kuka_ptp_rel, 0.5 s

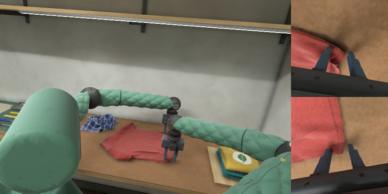R joints 108 33 -110 108 102 -75 48, 728 -54 25, -1 3 -100, 38 -92 -3, 40. L joints 100 19 -105 68 102 -84 -111, 962 58 27, -1 3 -100, 38 -93 -3, 40. Torso joints 447. Base. Camera -99 -338 680, 82 46 -35, 51 -86 7

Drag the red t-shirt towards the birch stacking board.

R: PTP_REL {A1 -0.62, A2 -0.03, A3 -0.23, A4 0.03, A5 -0.67, A6 0.44, A7 0.15}
L: PTP_REL {A1 -0.16, A2 -0.06, A3 -0.93, A4 0.10, A5 0.24, A6 0.98, A7 -0.01}
